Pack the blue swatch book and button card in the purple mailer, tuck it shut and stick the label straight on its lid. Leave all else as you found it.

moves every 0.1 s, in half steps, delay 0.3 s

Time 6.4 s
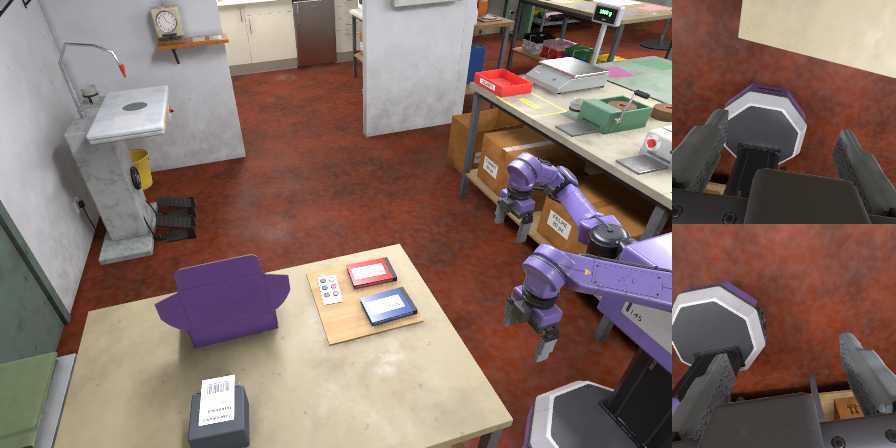C536 R626709514500600500468500595094e681696562 L596701405500600500468500595094e675654376

hold
R500496500 L500496500
R500488500e500490500 L500488500e500490500
R500478500e500478500 L500478500e500476500
R500464500e500464500 L500464500e500462500
R502452499e500452500 L502452499e500452500
R502440499e499442498 L502440499e500448500
R502434499e499438498 L500434500e501448502
R499438498e497440499 L500438500e499448503
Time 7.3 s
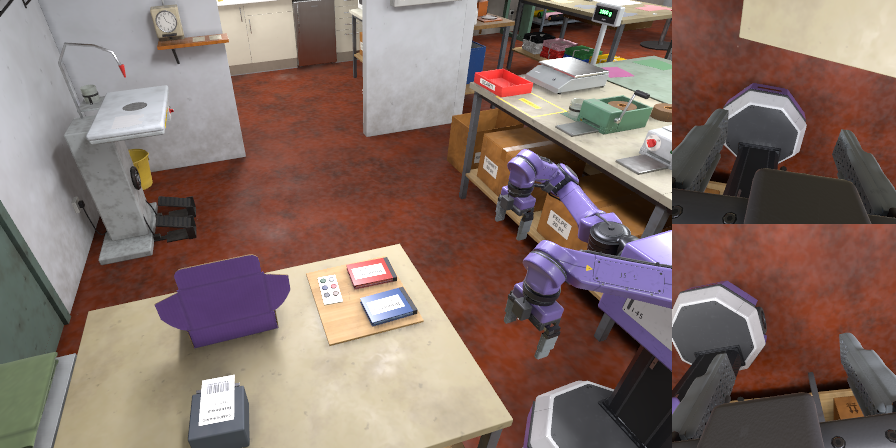C536 R625706514500600500468500595094e681693562 L596698405500600500468500595094e675651376

R499444498e500444500 L500444500e499448503
R500446500e500446500 L500448500e500448500
R500450500e500450500 L500450500e500448500
R500448500e500450500 L500448500e500448500
R500448500e500448500 L499448498e500448500
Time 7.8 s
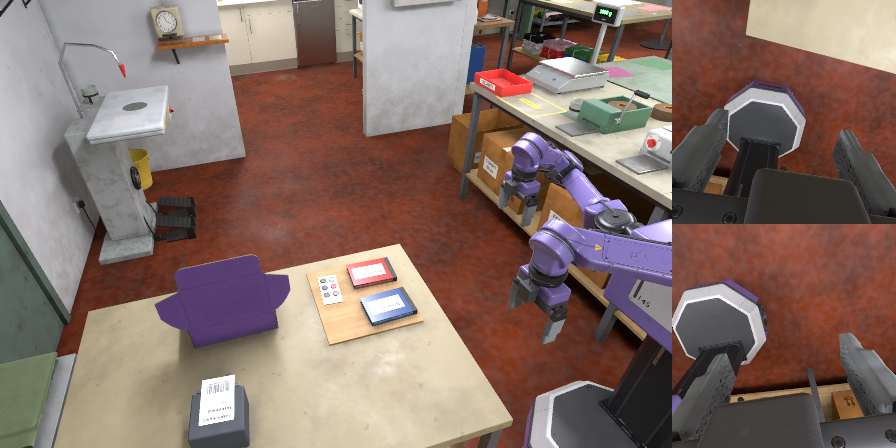C536 R626693514500600500468500595094e680680561 L597685405500600500468500595094e675640377

R500448500e500448500 L499448498e500448500
R500448500e500448500 L500448500e500448500
R500446500e500448500 L502448499e500448500
R500448500e500450500 L500450500e500448500
R502450499e500450500 L500450500e500448500
